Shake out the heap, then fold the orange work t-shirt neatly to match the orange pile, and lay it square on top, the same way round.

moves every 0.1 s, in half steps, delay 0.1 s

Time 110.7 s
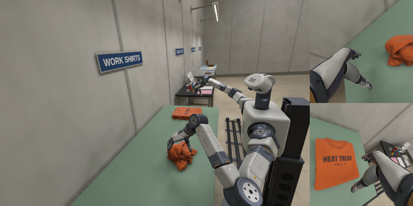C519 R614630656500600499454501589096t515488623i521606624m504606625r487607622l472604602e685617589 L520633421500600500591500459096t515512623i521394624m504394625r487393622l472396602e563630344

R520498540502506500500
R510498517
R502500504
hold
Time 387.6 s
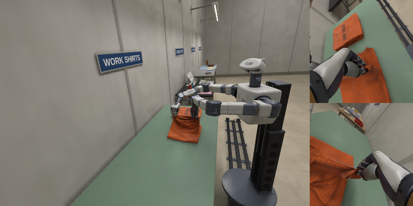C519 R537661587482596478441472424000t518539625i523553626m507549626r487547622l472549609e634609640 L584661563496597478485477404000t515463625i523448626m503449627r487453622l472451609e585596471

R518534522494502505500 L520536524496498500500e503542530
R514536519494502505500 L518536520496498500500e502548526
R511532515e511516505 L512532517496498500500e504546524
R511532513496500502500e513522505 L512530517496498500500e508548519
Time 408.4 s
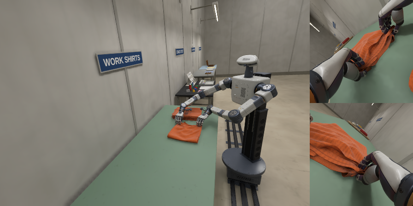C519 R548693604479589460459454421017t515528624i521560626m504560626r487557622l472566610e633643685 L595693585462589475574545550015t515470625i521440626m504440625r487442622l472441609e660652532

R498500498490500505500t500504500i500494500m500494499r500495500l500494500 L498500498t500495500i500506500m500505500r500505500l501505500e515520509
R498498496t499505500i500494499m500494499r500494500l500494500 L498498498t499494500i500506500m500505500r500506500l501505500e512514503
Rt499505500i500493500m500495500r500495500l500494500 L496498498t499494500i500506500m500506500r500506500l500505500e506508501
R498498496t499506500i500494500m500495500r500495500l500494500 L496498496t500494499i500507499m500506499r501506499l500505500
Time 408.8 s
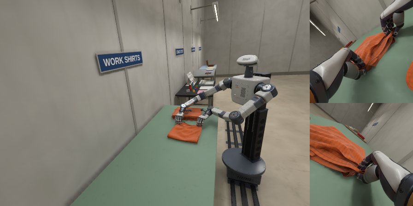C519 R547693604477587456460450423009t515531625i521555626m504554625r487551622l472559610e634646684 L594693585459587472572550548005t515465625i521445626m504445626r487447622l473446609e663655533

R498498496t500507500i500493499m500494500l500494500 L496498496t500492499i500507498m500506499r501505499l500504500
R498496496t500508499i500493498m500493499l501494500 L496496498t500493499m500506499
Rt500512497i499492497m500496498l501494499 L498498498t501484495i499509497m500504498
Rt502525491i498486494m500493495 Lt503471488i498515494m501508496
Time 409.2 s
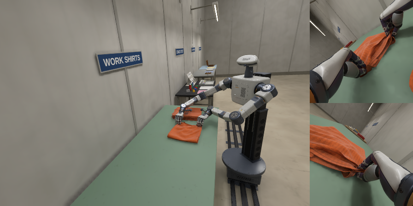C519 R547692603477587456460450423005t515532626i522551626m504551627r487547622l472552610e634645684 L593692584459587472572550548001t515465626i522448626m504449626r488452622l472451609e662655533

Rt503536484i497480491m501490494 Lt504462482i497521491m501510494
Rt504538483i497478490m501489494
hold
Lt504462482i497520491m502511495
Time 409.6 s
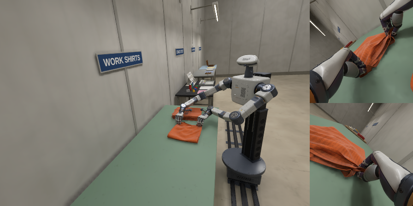C519 R547692603477587456460450423002t516534625i522551626m505551626r487548622l473549609e634645684 L593692584459587472572550548000t515464626i522451625m503449626r488452622l472451609e662655533

hold
hold
Lm499511494
hold
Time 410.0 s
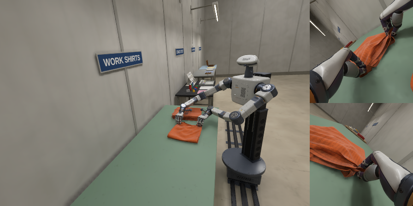C519 R547692603477587456460450423002t516534626i523551626m504551626r487548622l473549609e634645684 L593692584459587472572550548000t515464626i521451625m507450626r488452622l472451609e662655533

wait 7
R500496498 L498494498
R498490498502500500500 L498488498
R498482496504500500500 L498482496502500498500
R497476494504500498500 L497478494504500496500
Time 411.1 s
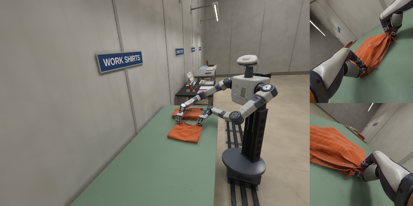C519 R547690603477588457459452422002t516534625i523551626m504552626r487548622l473549609e633644684 L593690584460587473572549549000t515464626i521451625m507450626r488452622l472451609e662654532

R497474494504500498500 L497474494503502494500
R496472496506500497500e485468507 L498472496503502494500
R496474496506500497500e487466507 L498472496504502496500
R496472496506500497500 L498472496504502496500r500501500
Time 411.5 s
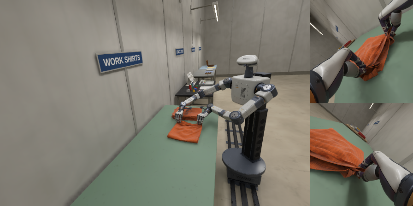C519 R546685602479589460459455421002t516534625i523551626m504551626r487548622l473549609e631638686 L593685583462589475575545549000t515464626i521451625m507450626r488452622l472451609e661652530

R497474494504500498500 L497474494502502496500
R498474496504500498500 L497474494502500496500
R498474496506500497500 L497474494504500496500
R498472496506500497500 L497474494504502496500e491484489
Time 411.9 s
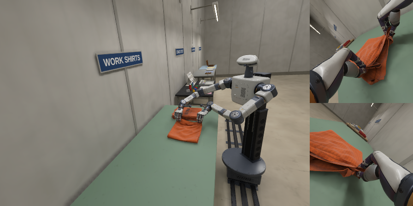C519 R546680601480591463458458420002t516534625i523551626m504551626r487548622l473549609e629633686 L592680582465591477576542549000t515464626i521451625m507450626r488452622l472451609e660651528

R497472494506500497500 L497474494503502494500
R497474494504500498500 L498474496
R498478496504500498500 L498478498502500496500
R498484498 L498484498502500498500
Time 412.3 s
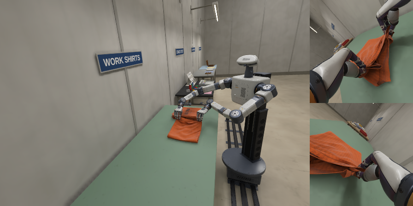C519 R545674600482592466457462418002t516534625i523551626m504551626r487548622l473549609e627629686 L592674581468592480578538549000t515464626i521451625m507450626r488452622l472451609e658648526

R498490498502500498500 L500492498
hold
R500500500
hold
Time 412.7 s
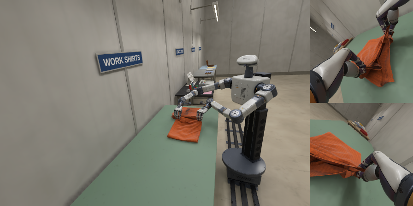C519 R545674600483593467457463418002t516534625i523551626m504551626r487548622l473549609e626628685 L592674581468593480578538550000t515464626i521451625m507450626r488452622l472451609e658647526

hold
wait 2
R500504500 L500506502
R502510502498500502500 L500510504
R502516504496500502500 L503518506e498500504
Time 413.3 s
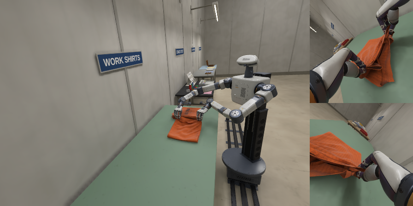C519 R545675600482592466457462418002t516534625i523551626m504551626r487548622l473549609e626629686 L592675581468593480578538550000t515464626i521451625m507450626r488452622l472451609e658648526

R505522506496500502500 L503522506498500502500e496496502
R503524506496500502500 L503524506498498504500e499500506
R505524506496500502500 L503524506498498504500
R504524504494500503500 L505526508498498502500
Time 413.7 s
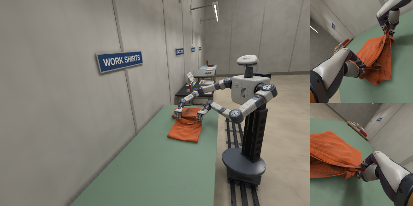C519 R546679601481591464457459419002t516534625i523551626m504551626r487548622l473549609e628632686 L592679582466592479577540550000t515464626i521451625m507450626r488452622l472451609e658648527

R504524504494500503500 L505526508
R503526506496500502500 L503526506498498502500
R503522506496500502500 L503526506
R505524506496500502500 L503526506498498502500
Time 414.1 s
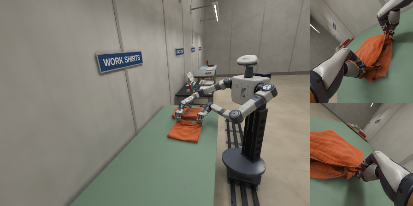C519 R547684602479589461458455421002t516534625i523551626m504551626r487548622l473549609e630637686 L593685584465591477576542550000t515464626i521451625m507450626r488452622l472451609e660651530

R504524504496500502500 L503524508498498504500
R502520504496500502500 L503520506
R502514502 L502516504498500502500
R500506500498500500500m501488494
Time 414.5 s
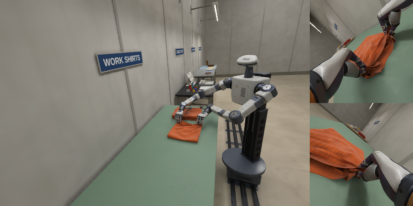C519 R547688603478588459459453422002t516534625i523551626m504552626r487548622l473549609e632641686 L594689585464590475574544550000t515464626i521451625m507450626r488452622l472451609e661653532

L500504500
R500500500
hold
hold
hold
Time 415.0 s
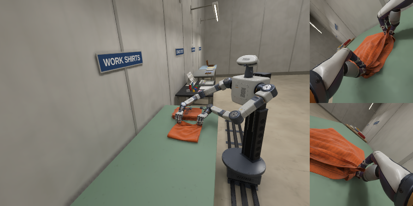C519 R547688603478588458459453422002t517534626i523551626m508552627r487547622l473549609e632641686 L594689585463590475574544550000t515464626i521451625m507450626r488452622l472451609e661653532

Lt504465484i498517492m498509495r500499500l499498501
Lt501486495i500496501m497495500r499487502l496486503
Lt500518500i500471502m498471501r498470502l498470502
Lt500534499i500459500m498464499r499460500l500464499
Lt500539500i500464498m499470499r501472498l503472496
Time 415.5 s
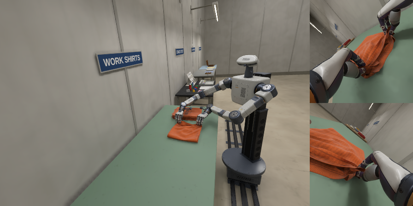C519 R547688603478588458459453422002t517534626i523551626m508552627r487547622l473549609e632641686 L594689585463590475574544550036t515476626i521426628m505425627r486424624l469423612e661653532

Lt500523498i500481497
Lt500508499i500495499m500492499r501493498l502493497
Lm500496499
Lr500497500
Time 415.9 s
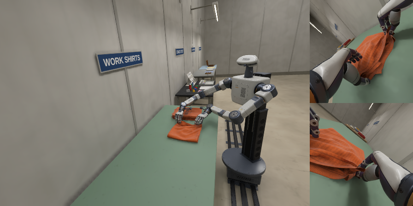C519 R547688603478588458459453422002t517534626i523551626m508552627r487547622l473549609e632641686 L593689585463590475574544550076t515499624i521408626m504408625r487407622l473410609e661653532

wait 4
L502498502
L502496502502498498500
L502494504
L502494504502498496500
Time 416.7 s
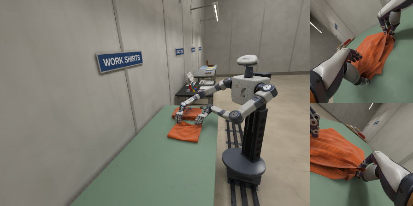C519 R547688603478588458459453422002t517534626i523551626m508552627r487547622l473549609e632641686 L594689585465590476574543551076t515499624i521408626m504408625r487407622l473410609e661653532

L505494506
L505492506502498498500
L505494506502498498500
L503494506504498496500
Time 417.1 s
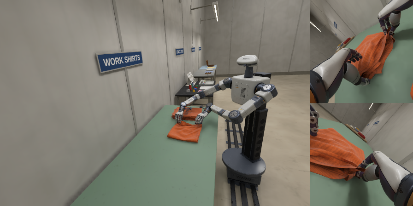C519 R547688603478588458459453422002t517534626i523551626m508552627r487547622l473549609e632641686 L595687586467591477575541553076t515499624i521408626m504408625r487407622l473410609e660653533

L503494506
L504492504502498498500
L504492504502498498500
L502494504502498498500
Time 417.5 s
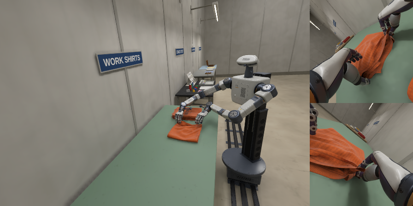C519 R547688603478588458459453422002t517534626i523551626m508552627r487547622l473549609e632641686 L596686587469592478575538554076t515499624i521408626m504408625r487407622l473410609e660652534

L500494502502498496500e494492501
L500492500
L500490500502498498500
L500490500504498498500
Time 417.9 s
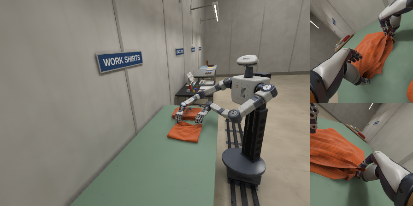C519 R547688603478588458459453422002t517534626i523551626m508552627r487547622l473549609e632641686 L596684588471593479575536556076t515499624i521408626m504408625r487407622l473410609e659651534

L500490500504498496500
L500492500
L500492500502498498500e494488499
L500490500502498498500e490482497
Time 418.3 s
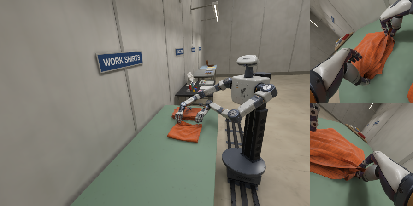C519 R547688603478588458459453422002t517534626i523551626m508552627r487547622l473549609e632641686 L596683588473594480575534557076t515499624i521408626m504408625r487407622l473410609e659650534

L500490500502498496500e488480497
L500492500e490484497
L498494500502498498500e490484497
R500500500 L498496500e492486497
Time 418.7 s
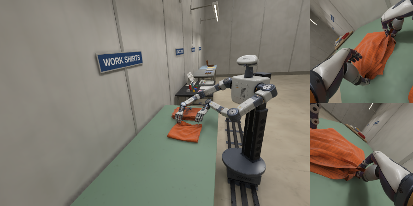C519 R547688603478588458459453422002t517534626i523551626m508552627r487547622l473549609e632641686 L596681588475595481575531558076t515499624i521408626m504408625r487407622l473410609e656647534

hold
L500498500
hold
hold
L500504500500498498500t500497500i500502500m500503500r500503500l499499500
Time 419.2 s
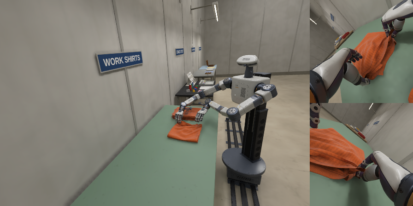C519 R547688603478588458459453422002t517534626i523551626m508552627r487547622l473549609e632641686 L596681588476595481575531559076t515499624i521408626m504408625r487407622l473410609e656646534

L498508500502496498500t500496500i500501500m500501500
L496514502504494498500t500488500i500505500m500503500
L494518503504492498500t500496500i500501500
L494522505504490496500t500502500i500501500m500501500e500500518
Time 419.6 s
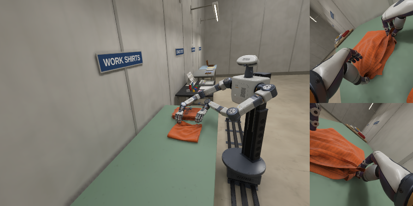C519 R547688603478588458459453422002t517534626i523551626m508552627r487547622l473549609e632641686 L595684588479596482572528563065t515491625i521411626m504411625r487410622l472409609e656647536

L494522503504490496500e497496516
L494518503502492496500e495492513
L496516502502494498500e497494508
L498516500e498498504
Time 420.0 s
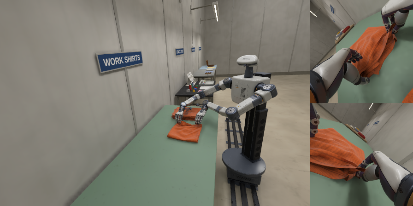C519 R547688603478588458459453422002t517534626i523551626m508552627r487547622l473549609e632641686 L594688589482597482569526567070t515496625i521411626m504411625r487410622l472409609e656646538

L500516500
L500516500
L500514500
L500514500
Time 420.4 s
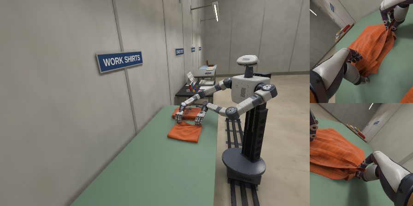C519 R547688603478588458459453422002t517534626i523551626m508552627r487547622l473549609e632641686 L594690589482597482569525567070t515496625i521411626m504411625r487410622l472409609e656646539

L500514500
L500512500
L500510500
hold
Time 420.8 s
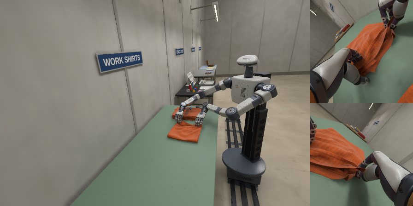C519 R547688603478588458459453422002t517534626i523551626m508552627r487547622l473549609e632641686 L594693589482597482569526567070t515496625i521411626m504411625r487410622l472409609e657647539

hold
hold
L500502498502500498500t500489500i500511500m500512500r500511500l500512501
hold
L498504498502500498500t500489500i500510500m500512500r500512500l500511500
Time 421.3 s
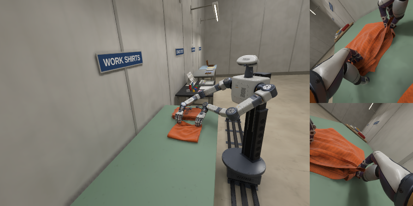C519 R547688603478588458459453422002t517534626i523551626m508552627r487547622l473549609e632641686 L594693588483597483570524568053t515488625i521419626m504420625r487418622l472419610e657648539

L496502496502500498500t500490500i500512500m500511500r500512500l500509499
L496502496502500498500t500491500i500506500m500505500r500505500l500503500
L496502496502500498500t500497500i500506500m500505500r500505500l500504500
L496502496500500500500t500496500
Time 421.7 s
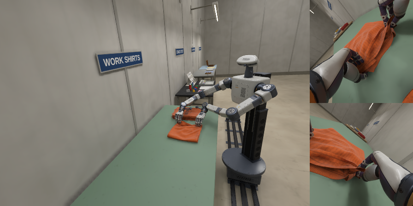C519 R547688603478588458459453422002t517534626i523551626m508552627r487547622l473549609e632641686 L594694588484598484570522568035t515478625i521428626m504428625r487427622l472426610e657648538

L498500496498500502500t500495499i500506499r500508500l500508500
L498500496496500504500t501483496i500511498m500505499r500507500l500507500
L498500496496500504500t502479494i500513497m500507498r500507500l500506500
L496500496494500505500t501489497i500507498m500505499l500504500
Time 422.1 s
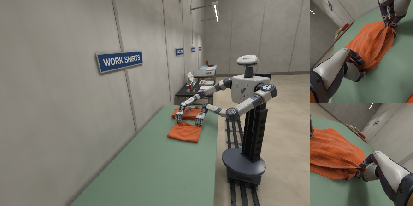C519 R547688603478588458459453422002t517534626i523551626m508552627r487547622l473549609e632641686 L593694587482597482569525567009t517462621i521440624m504435624r487436622l472434610e657648538

L496500498495500507500t500499500i500502500r500504500l500504500
L498502498495500507500t499505502i500499501r500504500l500504500
L498502496495500507500t499506502m500500501
L498500496493500507500t499505502r500503499l500502500
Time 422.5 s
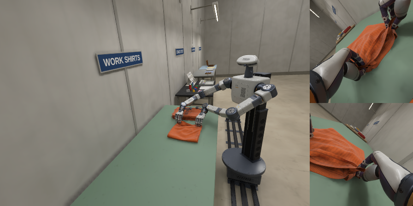C519 R547688603478588458459453422002t517534626i523551626m508552627r487547622l473549609e632641686 L592694586477595478568531566014t516466623i521440624m504436625r487440622l472438610e657648539

L498500498493500507500l500502500
Lt500502501m500501500
L498500500498500502500r500501500
L500502500t500502500
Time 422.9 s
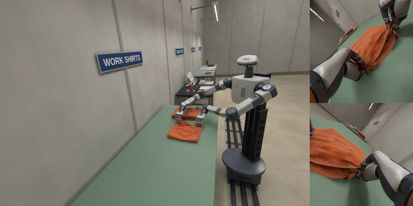C519 R547688603478588458459453422002t517534626i523551626m508552627r487547622l473549609e632641686 L592694586475594475567535565016t515469624i521440624m504437625r487442621l472440610e657648540

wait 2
Lt500501501i500499501
L500500500
Lt500494499i500503500m500502500
L500504500t501483495i499510497m500505499r500501500l500501500
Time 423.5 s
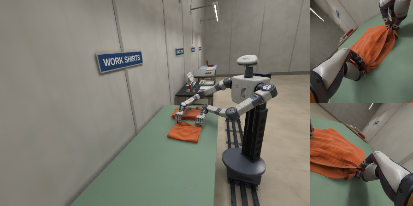C519 R547688603478588458459453422002t517534626i523551626m508552627r487547622l473549609e632641686 L592694586475594475567535565015t515468624i521439625m504437625r487442621l472440610e657648540

L500506500t503473489i499515494m500509497r500502500l500502500
L500506500t503474488i499515494m500509497
Lr500502500l500502500
Lr500502500
